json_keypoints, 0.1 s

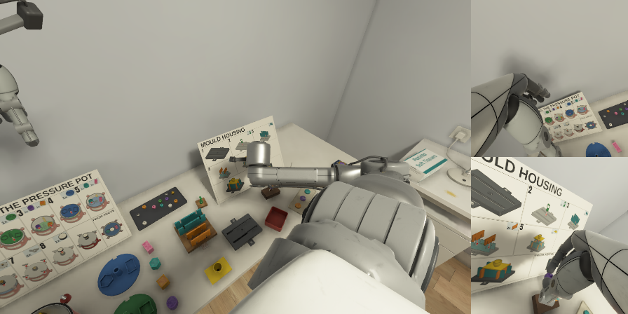R 434 -608 171, 2 -4 -100, 47 -88 5, 2, tips 17 37 123, 19 62 123, 7 49 67, -11 46 60. L 595 -83 604, 0 0 -100, -100 0 0, 104, tips 9 10 133, 25 -112 135, 6 -113 135, -11 -113 131. Base. Camera 107 -69 804, 47 -59 -66, -78 -62 0
{"right": {"points": [431.3, -602.5, 291.1, 428.9, -598.2, 170.7, 439.2, -617.6, 171.8], "thumb": [17.5, 37.3, 122.6], "index": [19.1, 62.4, 123.1], "middle": [6.9, 48.7, 67.2], "ring": [-10.7, 46.3, 60.2]}, "left": {"points": [595.0, -82.7, 724.4, 532.8, -82.5, 604.5, 656.5, -82.5, 604.3], "thumb": [8.8, 9.9, 133.1], "index": [24.9, -112.4, 134.9], "middle": [6.5, -112.6, 135.3], "ring": [-11.4, -113.3, 131.3]}, "base": [0.0, 0.0, 0.000]}

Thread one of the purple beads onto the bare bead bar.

{"right": {"points": [405.1, -652.3, 293.7, 403.3, -648.6, 173.4, 411.5, -666.9, 174.4], "thumb": [18.4, 46.9, 118.9], "index": [20.4, 54.1, 119.4], "middle": [6.9, 47.9, 67.9], "ring": [-10.7, 45.5, 60.9]}, "left": {"points": [594.8, -82.8, 724.2, 532.7, -82.5, 604.3, 656.4, -82.5, 604.2]}, "base": [0.1, 0.0, 0.000]}
